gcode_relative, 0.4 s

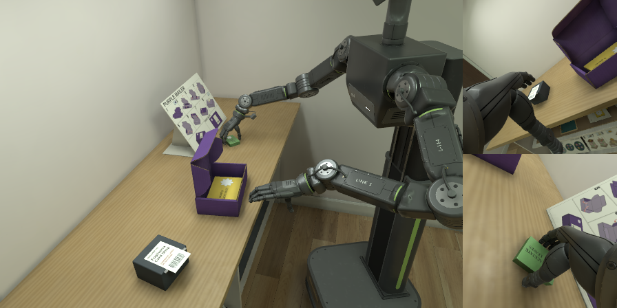R 533 -451 815, 0 0 -100, 92 39 1, 72, tips 12 -3 105, 17 82 105, 3 82 105, -11 83 102, -23 80 90. L 472 225 962, 41 -7 -91, -89 16 -42, 81, tips 12 26 94, 17 -104 95, 3 -105 96, -10 -105 93, -25 -101 75. Base. Camera 616 988 1629, -4 -85 -53, -99 9 -7

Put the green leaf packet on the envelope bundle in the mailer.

T1 G91 G1 X1.9 Y-0.8 Z-0.9 A0.0 B0.0 C0.0 S67.8
T1 M100 (thumb) 0.1 3.5 0.0
T1 M100 (index) 0.0 -2.7 -0.1
T1 M100 (middle) 0.0 -3.6 0.0
T1 M100 (ring) 0.1 -3.6 -0.1
T1 M100 (little) 0.8 -3.5 1.6
